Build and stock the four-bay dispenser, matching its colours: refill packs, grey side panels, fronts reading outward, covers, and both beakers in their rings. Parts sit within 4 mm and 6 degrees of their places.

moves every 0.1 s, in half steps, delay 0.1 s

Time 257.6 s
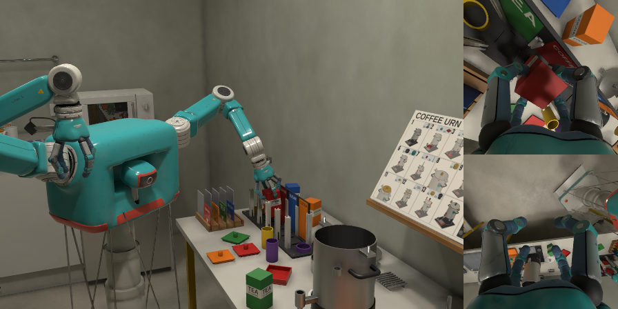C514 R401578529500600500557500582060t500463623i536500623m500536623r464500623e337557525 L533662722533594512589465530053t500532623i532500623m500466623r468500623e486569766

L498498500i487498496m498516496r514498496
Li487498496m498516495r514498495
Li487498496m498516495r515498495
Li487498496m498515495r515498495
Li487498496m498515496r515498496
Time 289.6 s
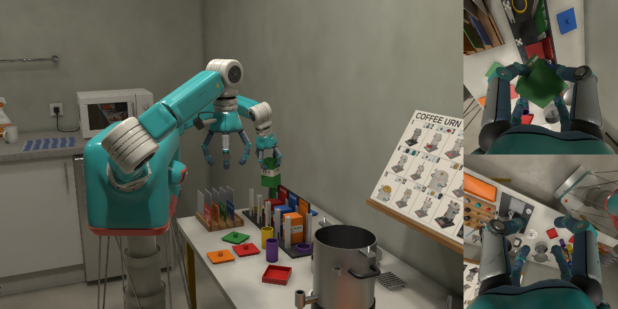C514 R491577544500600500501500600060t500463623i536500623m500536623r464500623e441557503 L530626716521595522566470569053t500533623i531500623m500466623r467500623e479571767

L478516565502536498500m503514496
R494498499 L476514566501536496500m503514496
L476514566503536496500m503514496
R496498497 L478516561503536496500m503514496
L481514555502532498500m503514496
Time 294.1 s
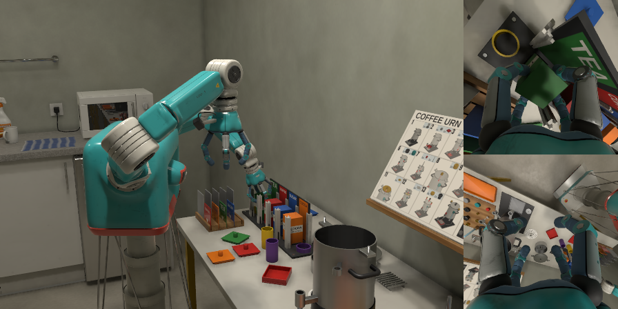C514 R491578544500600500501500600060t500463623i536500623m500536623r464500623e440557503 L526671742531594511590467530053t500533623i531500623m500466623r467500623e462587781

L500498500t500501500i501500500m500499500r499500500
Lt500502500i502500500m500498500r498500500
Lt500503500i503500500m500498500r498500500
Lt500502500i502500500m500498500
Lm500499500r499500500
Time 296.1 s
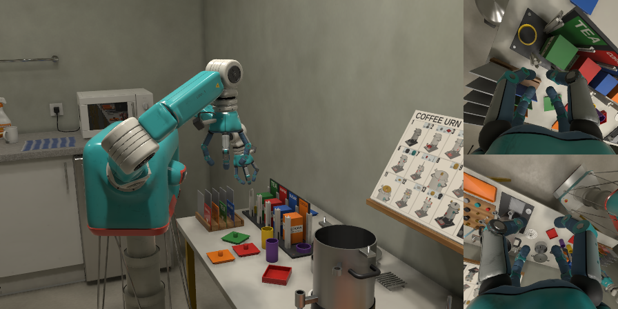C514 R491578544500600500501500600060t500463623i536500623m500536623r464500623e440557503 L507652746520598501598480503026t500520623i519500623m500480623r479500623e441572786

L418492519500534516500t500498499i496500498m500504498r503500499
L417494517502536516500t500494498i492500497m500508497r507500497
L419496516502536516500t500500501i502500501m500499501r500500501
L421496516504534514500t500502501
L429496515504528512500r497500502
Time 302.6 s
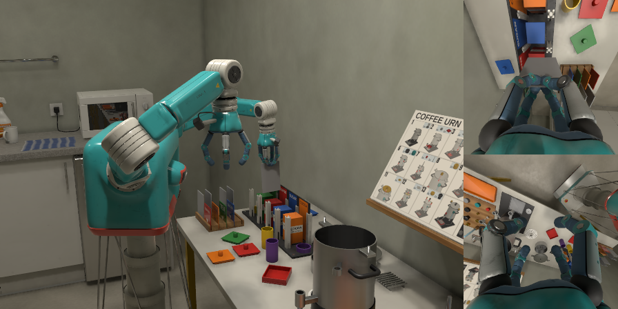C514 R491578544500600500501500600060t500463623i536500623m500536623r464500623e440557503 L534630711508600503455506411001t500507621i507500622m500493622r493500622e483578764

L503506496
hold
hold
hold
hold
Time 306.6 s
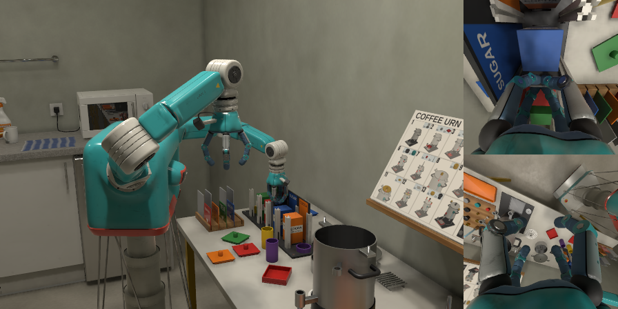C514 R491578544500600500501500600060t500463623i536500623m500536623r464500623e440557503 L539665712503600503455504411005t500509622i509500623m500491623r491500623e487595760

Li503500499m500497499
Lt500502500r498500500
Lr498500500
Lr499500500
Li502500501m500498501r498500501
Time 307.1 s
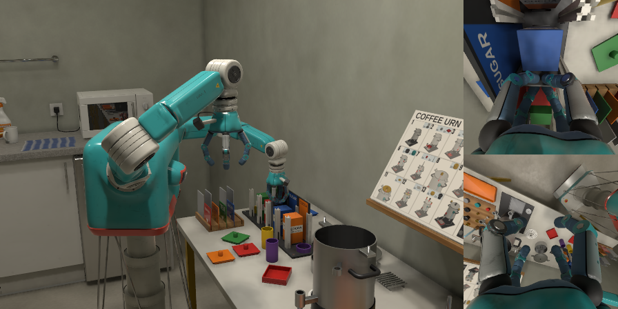C514 R491578544500600500501500600060t500463623i536500623m500536623r464500623e440557503 L539665712503600503455504411012t500512622i513500623m500487623r487500623e487595760

Lt500502501
Li502500501r498500501
Lt500502501
L498494500m500499500
L498478500
L496460501t500505500i504500500m500495500r496500500
L488448504500492500500i505500500r495500500
L477448509500484500500i504500500r496500500
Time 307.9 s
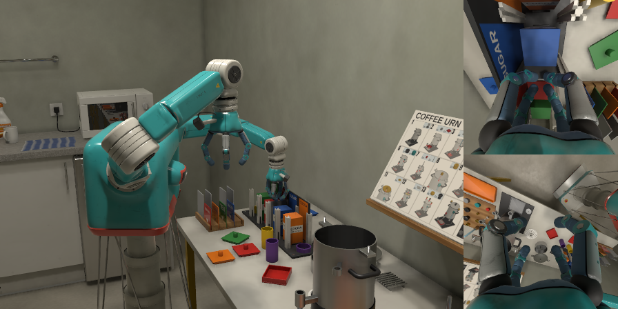C514 R491578544500600500501500600060t500463623i536500623m500536623r464500623e440557503 L538659712503600503457504410021t500517623i517500623m500483623r483500623e486592761

L466460520500474500500
L460474531500466500500
L454486536500462502500e464480537
L454490538500460502500
L454492536500462500500
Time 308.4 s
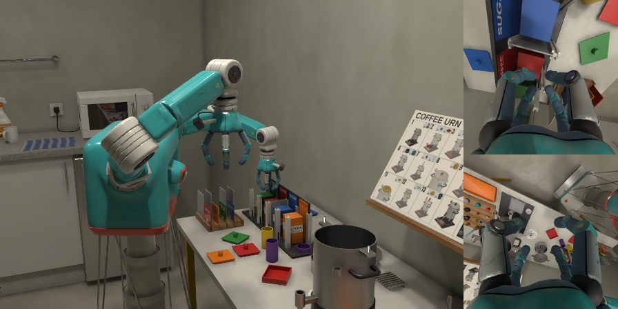C514 R491578544500600500501500600060t500463623i536500623m500536623r464500623e440556503 L526652721501600504489504401024t500519623i519500623m500481623r481500623e478586770

L454494536500462500500
L454492538498462502500
L454494538498462502500
L452496536500462500500
L454496536500462500500
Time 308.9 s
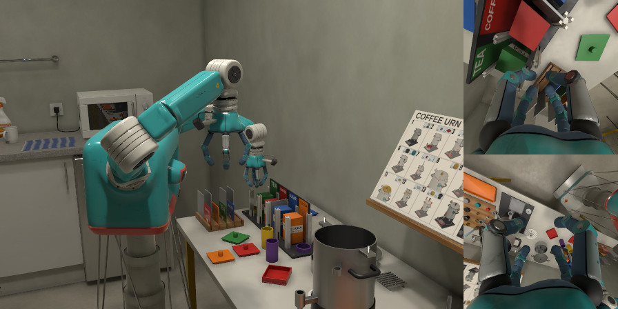C514 R491578544500600500501500600060t500463623i536500623m500536623r464500623e440557503 L514651731499600503524503403024t500519623i519500623m500481623r481500623e466582778

L454494538500462502500
L454496538500462502500
L454498536500462500500
L452498536498462500500
L454496538498462500500
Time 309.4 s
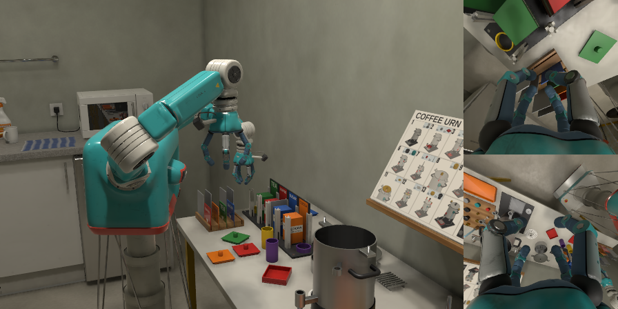C514 R491578544500600500501500600060t500463623i536500623m500536623r464500623e440557503 L503651739498600502554503416024t500519623i519500623m500481623r481500623e452578784

L454498538498462500500
L454498536500462500500
L452498536500462502500
L452498538498462502500
L454500538498462500500
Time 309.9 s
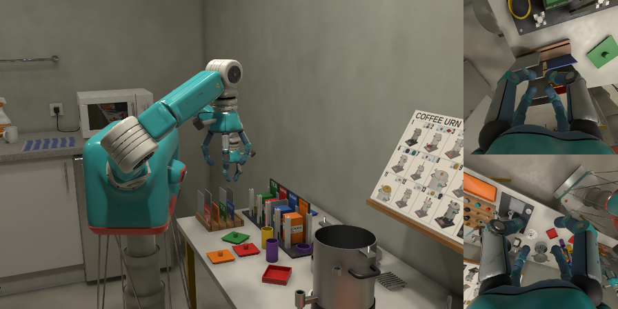C514 R491578544500600500501500600060t500463623i536500623m500536623r464500623e440557503 L491651750496600500580503440024t500519623i519500623m500481623r481500623e437571787

L458498534500466500500
L463498529500470500500
L478498517500482500500
hold
hold
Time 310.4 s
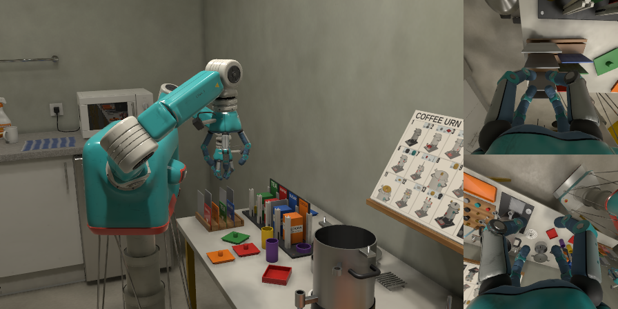C514 R491578544500600500501500600060t500463623i536500623m500536623r464500623e440557503 L484651755497600499591502458024t500519623i519500623m500481623r481500623e427567786

L500498500500500500500
hold
hold
L500520500
L502542500
L504554498
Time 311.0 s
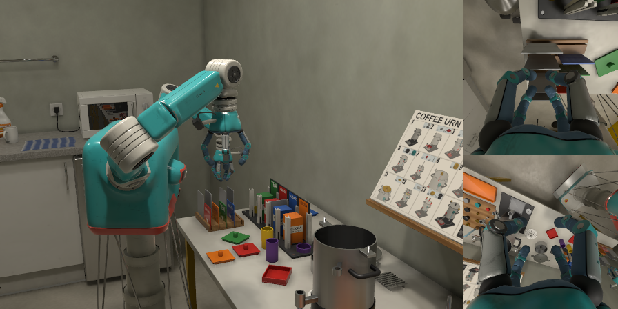C514 R491578544500600500501500600060t500463623i536500623m500536623r464500623e440557503 L484655755497600499591503458024t500519623i519500623m500481623r481500623e430568787

L502556498t500497500i496500500m500504500r504500500
L498546498t500496500i495500500m500505500r505500500
L498530500t500496500m500505500r505500500
L498514500t500496500i495500500m500505500r506500500
Lt500496500i495500500m500505500r506500500
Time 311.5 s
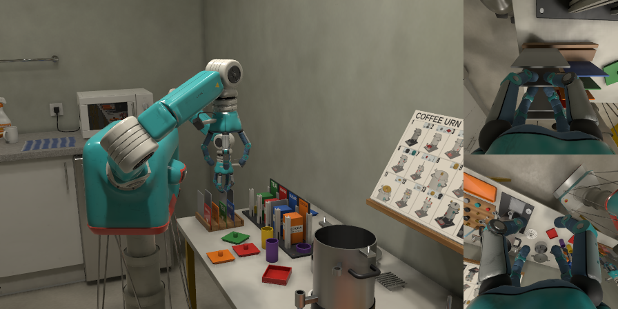C514 R491578544500600500501500600060t500463623i536500623m500536623r464500623e440557503 L484666755497600499591502458013t500514623i513500623m500487623r487500624e434573788

L500498500t500496500i495500500m500505500r506500500
Lt500496501i495500500m500506500r506500500
Lt500496501i494500500m500506500
Lt500496497i492500496m500508496r509500495
L498496500t500486490i478500484m500522484r524500483
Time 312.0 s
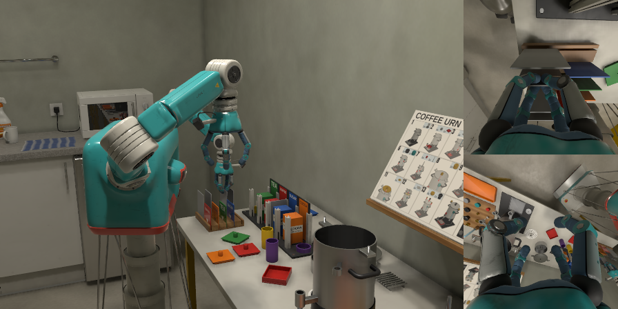C514 R491578544500600500501500600060t500463623i536500623m500536623r464500623e440557503 L484666755497600499591502458005t500510623i509500624m500492624r492500624e434573788

L498480500t500477482i467500470m500533470r534500469
L500460500t500476480i465500466m500534466r536500465
L502444500500504500500t500477482i466500468m500534468r535500466
L502432500500512500500
L502414498502522500500r535500467
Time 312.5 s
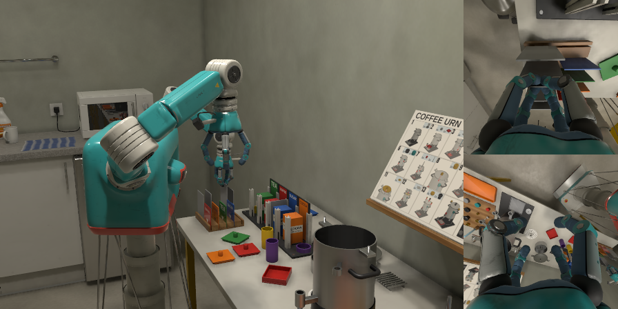C514 R491578544500600500501500600060t500463623i536500623m500536623r464500623e440557503 L485653755496600499588503453001t500507621i508500622m500493623r493500623e430569787

L501396496502530500500e467478492
L503388492502536500500
L506388487500538500500
L512388484500536500500
L517390478502536500500
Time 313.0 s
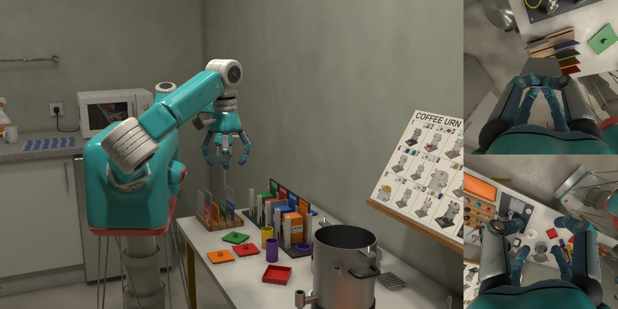C514 R491578544500600500501500600060t500463623i536500623m500536623r464500623e440557503 L487624752498600502568503427001t500507621i508500622m500493623r493500623e424564785

L524396469502536500500
L531402462502536500500
L542412450502536500500
L551426441502536500500e599502485
L562448430502536498500
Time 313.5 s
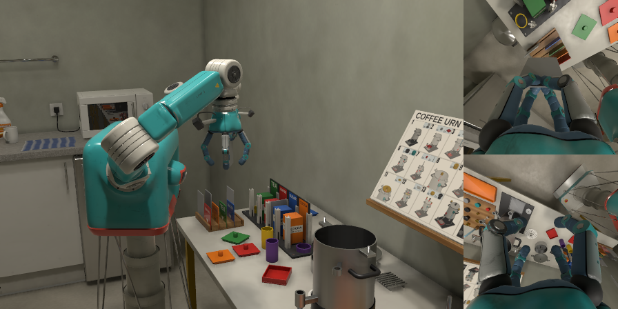C514 R491578544500600500501500600060t500463623i536500623m500536623r464500623e440557503 L497603741499600504543504410001t500507621i508500622m500493623r493500623e442565784

L567470421502536498500
L568494419502536498500
L568512419502536498500
L568528421500536498500
L567538423500536498500
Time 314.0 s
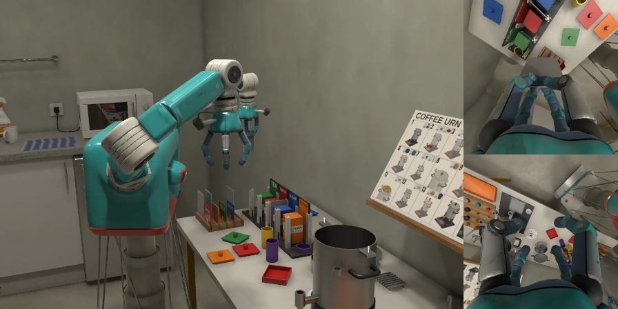C514 R491578544500600500501500600060t500463623i536500623m500536623r464500623e440557503 L515603720502600505511505401001t500507621i508500622m500493623r493500623e471568772

L563546425502536498500
L561552428502536498500t500479484m500534467
L560558430499536496500e558530446
L558562432499536496500e550528447
L554562435500536498500
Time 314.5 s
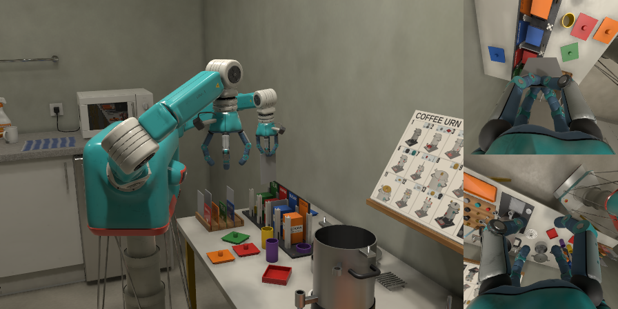C514 R491578544500600500501500600060t500463623i536500623m500536623r464500623e440557503 L532618701506600505477506403001t500507621i508500622m500493622r493500623e488576757

L551562439500536498500
L540554451499530496500
L528540466499520496500
L514520482500510498500
hold
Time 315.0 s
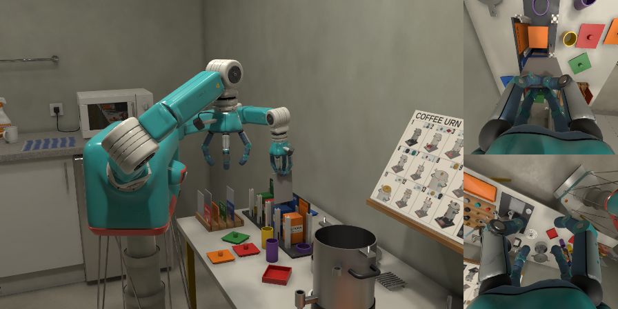C514 R491578544500600500501500600060t500463623i536500623m500536623r464500623e440557503 L542631689508600503456506411001t500507621i508500622m500493622r493500623e496583746

hold
hold
hold
hold
L504502501502502498500
L509508505503502496500
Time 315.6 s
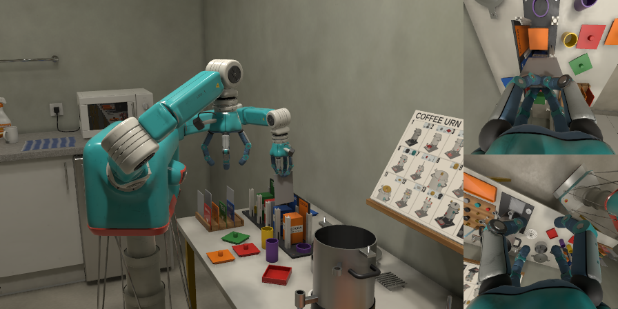C514 R491578544500600500501500600060t500463623i536500623m500536623r464500623e440557503 L542631689508600503456507411001t500507621i508500622m500493622r493500623e496583746

L511510507503502496500
L509510507503502496500
L504510503
L500510500
L500510500
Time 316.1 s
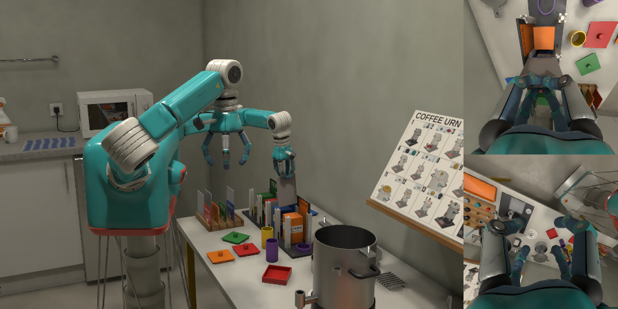C514 R491578544500600500501500600060t500463623i536500623m500536623r464500623e440557503 L544634690512599506454510412001t500507621i508500622m500493622r493500623e496584746

L498508500
L496506499t500479485i466499467m500534466
L494506499
L496508501
L500512502498500502500
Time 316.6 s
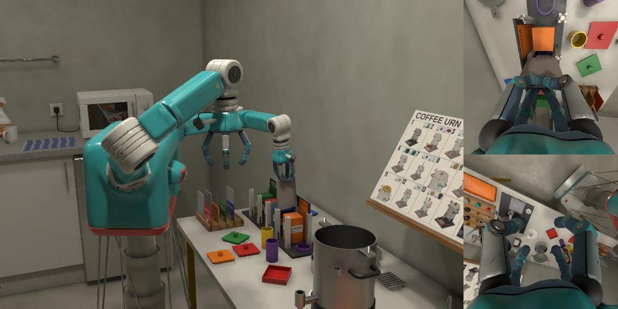C514 R491578544500600500501500600060t500463623i536500623m500536623r464500623e440557503 L544637690512599506454510412001t500507621i508500622m500493622r493500623e496586746

L508520503497500510500
L517532504496500515500
L513554504495500511500
L504570503
L500578502500500502500
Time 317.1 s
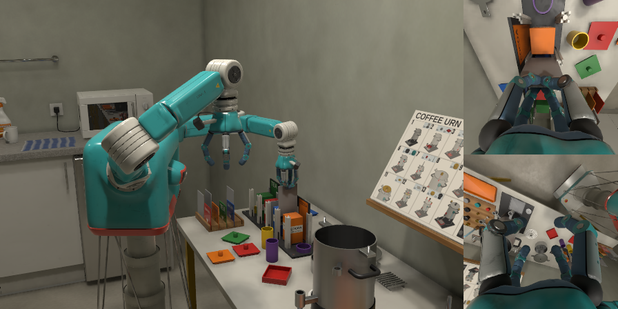C514 R491578544500600500501500600060t500463623i536500623m500536623r464500623e440557503 L547647691504600503454504411001t500507621i508500622m500493622r493500623e497593744

L500576500
L500564498
L498548500
L498536500
L498528500
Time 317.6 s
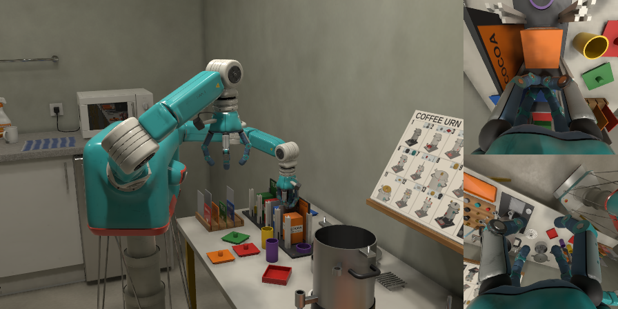C514 R491578544500600500501500600060t500463623i536500623m500536623r464500623e440557503 L547665691503600503454504411001t500507621i508500622m500493622r493500623e497601742

L498516500
hold
L498504500
L498496500t500484489i472499477m500528476r528499477
L498494500t500494497i489500494m500511494r511500494
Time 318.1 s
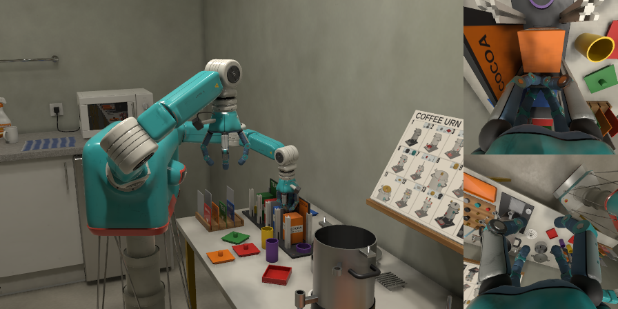C514 R491578544500600500501500600060t500463623i536500623m500536623r464500623e440557503 L547666691503600503454504411001t500507621i508500622m500493622r493500623e497601742

Lt500501500i501500500m500499500r499500500
Lt500502500i502500500m500498500r498500500
Lt500503499i503500499m500497499r497500499
Li503500499
Lt500502500m500498500r498500500
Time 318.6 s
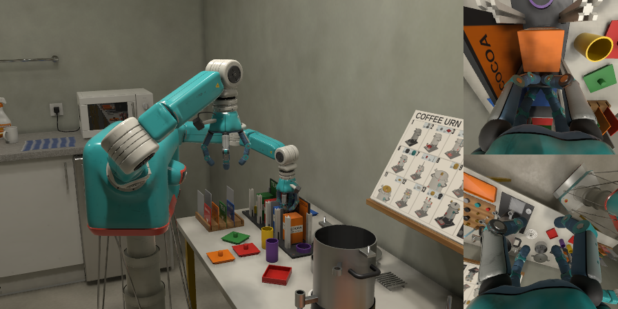C514 R491578544500600500501500600060t500463623i536500623m500536623r464500623e440557503 L547666691503600503454504411008t500511622i511500622m500490623r490500623e497601742

Li502500500m500498500
Lm500499500
Li501500501m500498500r497500500
Lt500501501i501500501
Lt500502501i502500501m500498501
hold
L498494500
L498478500r499500500
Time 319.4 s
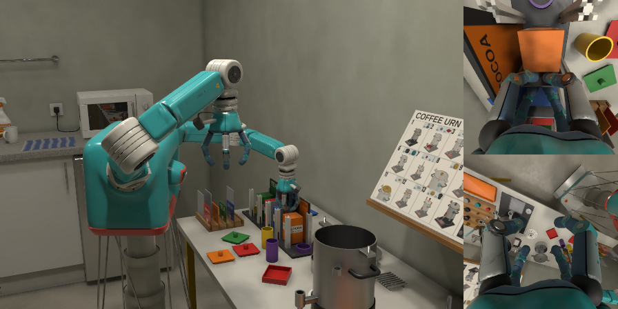C514 R491578544500600500501500600060t500463623i536500623m500536623r464500623e440557503 L547666691503600503454504411015t500514623i514500623m500486623r486500623e497601742

L496462501500498500500t500505500i504500500m500495500r495500500
L489450505500492500500
L480446515500486500500m500496500
L470458530500478500500
L463474545500468500500
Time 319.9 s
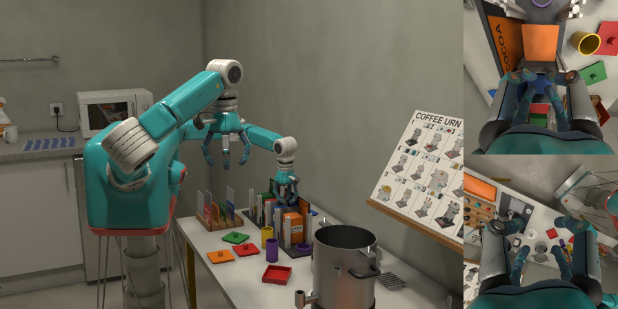C514 R491578544500600500501500600060t500463623i536500623m500536623r464500623e440557503 L544655693503600503461504408024t500519623i518500623m500482623r482500623e495595748

L460484551500464500500
L458488552500464502500
L456492552500464502500
L456492554500464500500
L458494554498464500500
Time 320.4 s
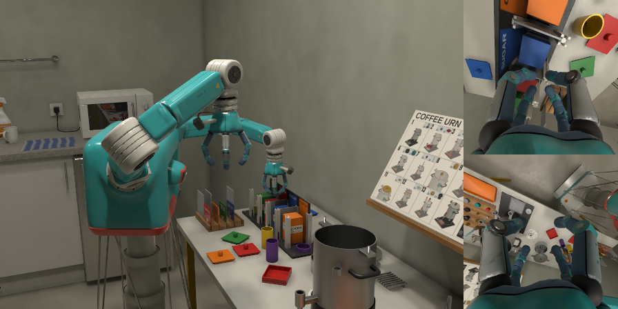C514 R491578544500600500501500600060t500463623i536500623m500536623r464500623e440557503 L533652707501600504492504400024t500519623i518500623m500481623r481500623e486592762

L458494552498464502500
L458494552500464502500
L458494552500466502500
L456496552500466500500
L456496554500464500500
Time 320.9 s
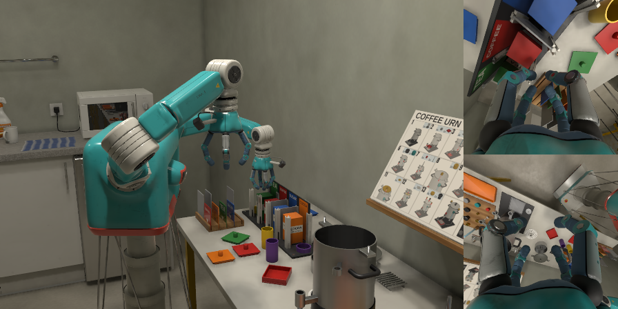C514 R491578544500600500501500600060t500463623i536500623m500536623r464500623e440557503 L522651721499600503525503403024t500519623i518500623m500481623r481500623e473589774

L458496554498464500500
L458496552498464502500
L456498552500464502500
L458498552500464500500
L458498554500464500500
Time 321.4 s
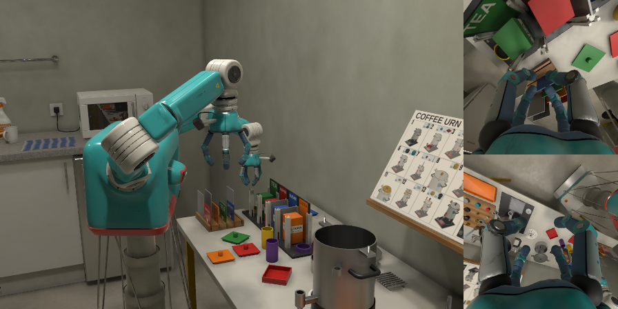C514 R491578544500600500501500600060t500463623i536500623m500536623r464500623e440557503 L510651736498600502558503419024t500519623i518500623m500481623r481500623e458584783

L458498554498466500500
L456498552498466500500
L458498552500464500500
L458498552500464502500
L458498552498466500500
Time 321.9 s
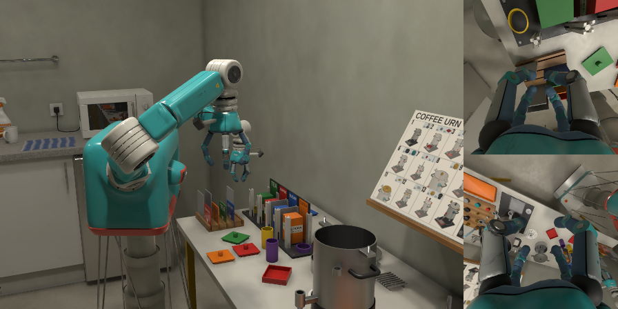C514 R491578544500600500501500600060t500463623i536500623m500536623r464500623e440557503 L500651749497600500580502440024t500519623i518500623m500481623r481500623e442576787

L462498547498470500500
L469498538500474500500
L481498523500484500500
hold
hold
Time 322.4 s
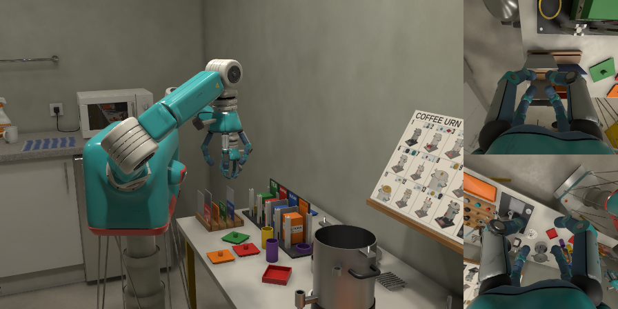C514 R491578544500600500501500600060t500463623i536500623m500536623r464500623e440557503 L492651759497600499591502459024t500519623i518500623m500481623r481500623e433571787

hold
hold
hold
L500498500
L500500500
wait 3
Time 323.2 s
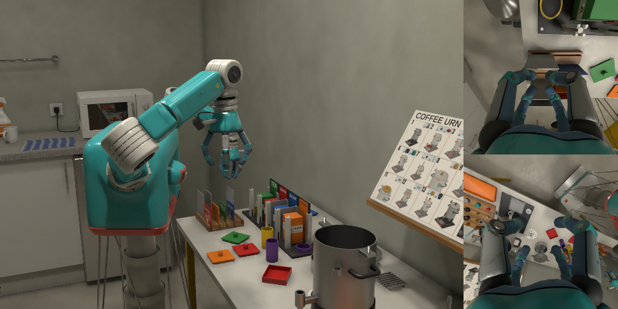C514 R491578544500600500501500600060t500463623i536500623m500536623r464500623e440557503 L492651759497600499591502458024t500519623i518500623m500481623r481500623e433571787

L500518498
L500542498
L500556498
L500556498t500497500i496500500m500504500r504500500
L498544500t500496500i495500500m500505500
L498530500i495500500m500505500r504500500
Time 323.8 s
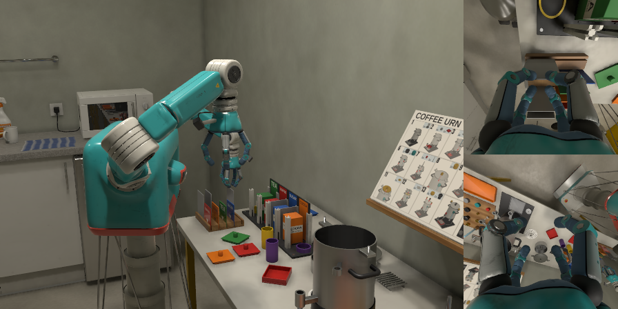C514 R491578544500600500501500600060t500463623i536500623m500536623r464500623e440557503 L492663758497600499591502458021t500518623i517500623m500483623r483500623e437577788

L498514500t500496500i494500500m500506500r505500500
Lt500496501i494500500m500506500
Lt500496501i494500500m500506500r505500500
Lt500495500i494500499m500506499r505500500
Lt500494500i499500499m500501499r505500500
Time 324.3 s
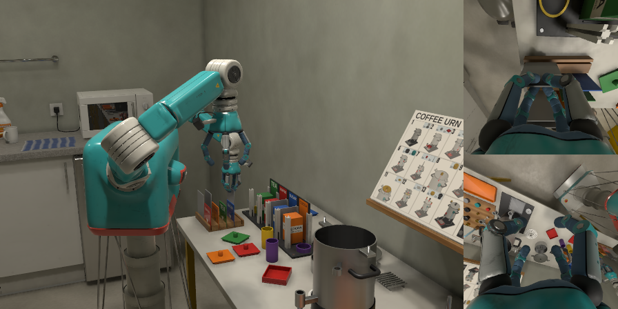C514 R491578544500600500501500600060t500463623i536500623m500536623r464500623e440557503 L492666758497600499591502458008t500511624i510500624m500490624r489500623e438578788

Lt500494500
L500494500t500490494i483500490m500517490r515500491
L500480500t500481485i469500477m500531477r528500478
L500464500t500475477i463500465m500538465r536500465
L502448498500504500500t500475479i464500467m500536466r534500467
